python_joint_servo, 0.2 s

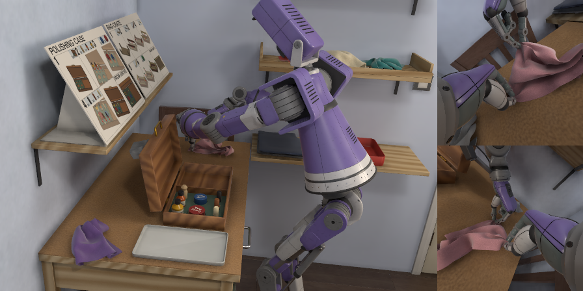R joints 49 36 -18 94 58 -68 -22, 551 -214 77, 7 6 -100, 77 63 9, 0, tips 16 40 123, 18 55 124, 7 45 62, -10 43 56. L joints 81 0 -64 43 73 -46 -37, 599 -103 14, 3 -6 -100, -44 90 -6, 0, tips 16 -40 123, 19 -54 124, 6 -45 63, -10 -43 56. Torso joints 454. Base. Camera -390 1459 826, 44 -81 -39, -87 -50 5
right.servo_j([0.849, 0.633, -0.318, 1.639, 1.004, -1.178, -0.384])
right.gripper.move(0.000)
right.move_thumb(0.016, 0.040, 0.123)
right.move_index(0.018, 0.055, 0.124)
right.move_middle(0.007, 0.045, 0.062)
right.move_ring(-0.010, 0.043, 0.056)
left.servo_j([1.407, -0.003, -1.117, 0.746, 1.271, -0.810, -0.639])
left.gripper.move(0.000)
left.move_thumb(0.016, -0.040, 0.123)
left.move_index(0.019, -0.054, 0.124)
left.move_middle(0.006, -0.045, 0.063)
left.move_ring(-0.010, -0.043, 0.056)
torso.move(0.454)
base.move(0.000, 0.000, 0.000)

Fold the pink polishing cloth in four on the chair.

right.servo_j([0.851, 0.633, -0.319, 1.637, 1.005, -1.179, -0.385])
right.move_thumb(0.018, 0.056, 0.117)
right.move_index(0.019, 0.040, 0.118)
right.move_ring(-0.010, 0.043, 0.055)
left.servo_j([1.406, -0.005, -1.117, 0.741, 1.270, -0.807, -0.642])
left.move_thumb(0.018, -0.055, 0.117)
left.move_index(0.020, -0.038, 0.117)
left.move_middle(0.006, -0.044, 0.064)
left.move_ring(-0.010, -0.042, 0.056)
